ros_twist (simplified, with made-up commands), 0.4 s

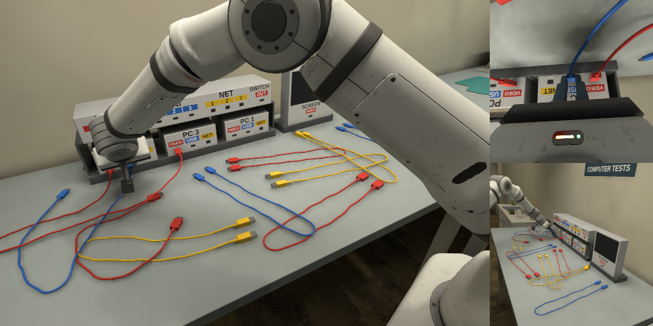R 804 222 53, 71 -21 -68, 28 96 -1, 15. Camera 141 381 412, 65 -55 -53, -67 -74 -5

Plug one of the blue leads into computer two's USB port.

twist: {linear: {x: 0.009, y: -0.002, z: -0.001}, angular: {x: 0.01, y: -0.02, z: 0.01}}
gripper: {position: 0.000}
